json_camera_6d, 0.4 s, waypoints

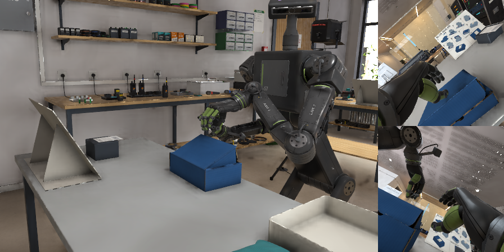R 76 9 1371, -56 32 -76, -8 -94 -34, 60, tips 15 9 125, 21 84 126, 4 85 125, -12 85 121, -28 87 109. L 77 12 1201, -39 92 5, 86 34 39, 26, tips 15 -26 125, 21 -67 126, 4 -68 126, -12 -68 122, -27 -70 109. Base. Camera 1202, 1 -98 -20
{"right": {"position": [0.076, 0.009, 1.371], "rotation": [0.823, 0.129, -0.552, -0.078, -0.939, -0.336], "gripper": 0.060, "thumb": [0.015, 0.009, 0.125], "index": [0.021, 0.084, 0.126], "middle": [0.004, 0.085, 0.125], "ring": [-0.012, 0.085, 0.121], "little": [-0.028, 0.087, 0.109]}, "left": {"position": [0.077, 0.012, 1.201], "rotation": [-0.340, -0.197, 0.920, 0.856, 0.340, 0.389], "gripper": 0.026, "thumb": [0.015, -0.026, 0.125], "index": [0.021, -0.067, 0.126], "middle": [0.004, -0.068, 0.126], "ring": [-0.012, -0.068, 0.122], "little": [-0.027, -0.070, 0.109]}, "base": [0.000, 0.000, 0.000]}

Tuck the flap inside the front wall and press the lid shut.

{"right": {"position": [0.063, 0.017, 1.348], "rotation": [0.842, 0.124, -0.526, -0.078, -0.936, -0.345], "gripper": 0.060, "thumb": [0.015, 0.009, 0.125], "index": [0.021, 0.085, 0.125], "middle": [0.004, 0.084, 0.125], "ring": [-0.012, 0.086, 0.121], "little": [-0.028, 0.087, 0.109]}, "left": {"position": [0.078, 0.016, 1.172], "rotation": [-0.192, -0.227, 0.955, 0.861, 0.429, 0.275], "gripper": 0.035, "thumb": [0.015, -0.021, 0.125], "index": [0.021, -0.072, 0.126], "middle": [0.004, -0.073, 0.126], "ring": [-0.012, -0.073, 0.122], "little": [-0.027, -0.075, 0.109]}, "base": [0.000, 0.000, 0.000]}
